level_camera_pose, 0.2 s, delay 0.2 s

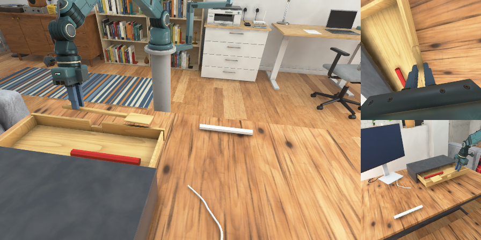R -323 347 544, 4 97 -26, 14 25 96, 15. Camera 1244, 2 59 81, 100 -3 0
R419587386504597474514525596015

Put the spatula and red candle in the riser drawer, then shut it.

R417587371504597477514522596000
